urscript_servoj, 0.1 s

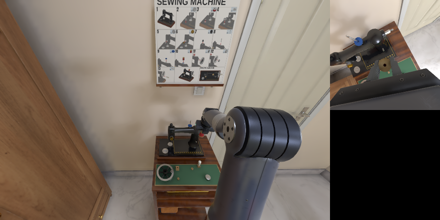R joints 10 26 87 0 42 0, 578 -94 295, 42 -8 -91, -18 -98 1, 30. Torso joints 523. Base. Head 0 32. Camera 30 153 810, 85 0 -53, 0 -100 0
servoj([0.1791, 0.4583, 1.5183, -0.0068, 0.7268, 0.0035])
rq_move(186)
set_torso([0.523])
set_base([0.000, 0.000, 0.0000])
set_head([0.0012, 0.5582])

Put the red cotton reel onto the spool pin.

servoj([0.1336, 0.4916, 1.3501, 0.0077, 0.8636, -0.0092])
rq_move(200)
